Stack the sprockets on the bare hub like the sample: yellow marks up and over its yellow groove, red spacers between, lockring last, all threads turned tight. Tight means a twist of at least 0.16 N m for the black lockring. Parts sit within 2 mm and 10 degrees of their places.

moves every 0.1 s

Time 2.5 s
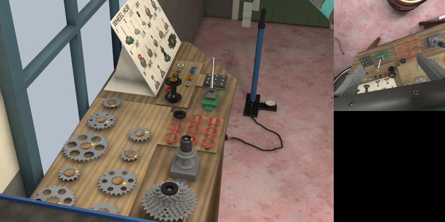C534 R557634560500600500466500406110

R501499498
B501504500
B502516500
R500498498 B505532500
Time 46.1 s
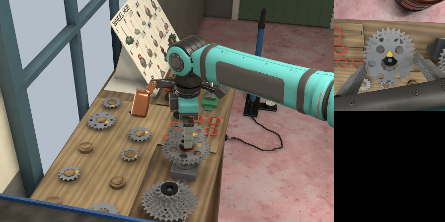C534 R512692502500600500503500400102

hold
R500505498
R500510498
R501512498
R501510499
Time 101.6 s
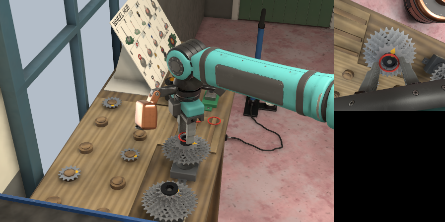C534 R511695502500600500537500407042

R501508499
R501508499
R500506499
R500504499
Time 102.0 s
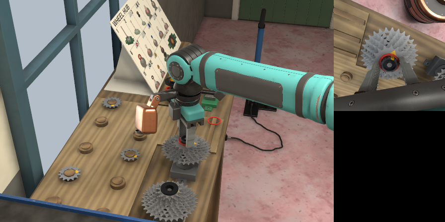C534 R511698501500600500537500407042

hold
hold
hold
R501499499500500500510
R501499499500500500508
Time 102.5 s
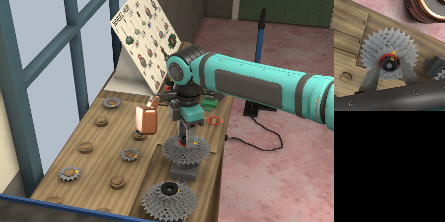C534 R511698501500600500537500407045

hold
hold
R500497500500500500524
R498487503500498500500
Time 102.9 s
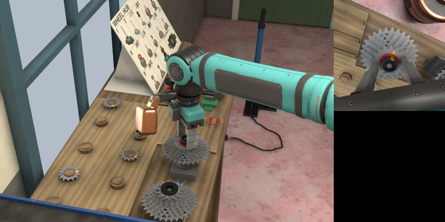C534 R511698501500600500537500407051

R494477508500494500500
R483477523500487500500
R471486539500481500500
R463498551500475500500
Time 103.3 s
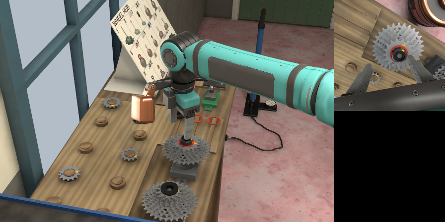C534 R506691508500600500549500413074

R461505554500471500500
R462508554501468500500
R461510553501466500500
R461511553501465500500
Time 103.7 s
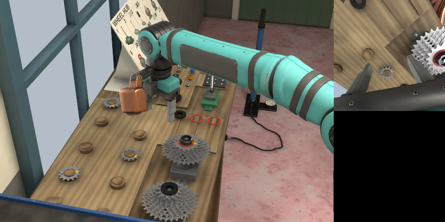C534 R492694528500600500578500438074

R461513552500465500500
R462514552500465500500
R462515552501464501500
R462515552501465501500
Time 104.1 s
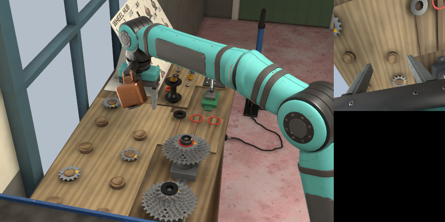C534 R477699548500600499597500478074

R462516551501466501500
R462517551501467500500
R462519550501469500500
R465518547501472500500
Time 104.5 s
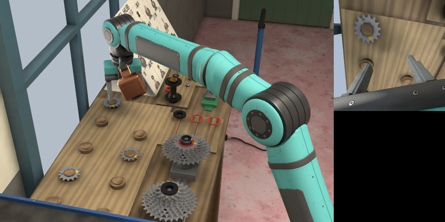C534 R464706567500600500598500520074

R468519542500477500500
R476519532501483500500
R484518522501489500500
R493512510
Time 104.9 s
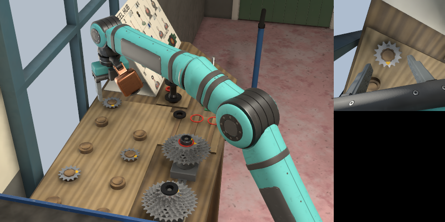C534 R454714580500600500590500543074

hold
R500500499
R500498499500500500500
hold
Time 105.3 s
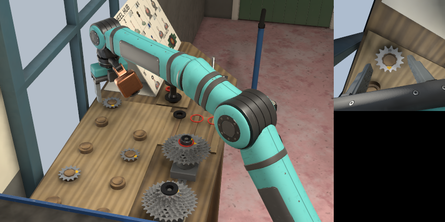C534 R453715581500600500590500544074

hold
R501506499
R502512499
R502513499
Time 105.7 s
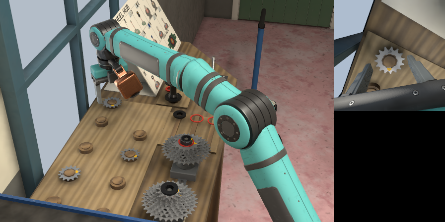C534 R453717581500600500590500544074

R501507499
hold
hold
hold
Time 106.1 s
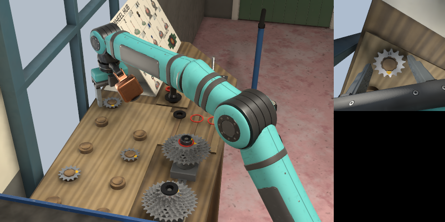C534 R453720581500600500590500544074

R501498499500500500478
hold
hold
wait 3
R500491499
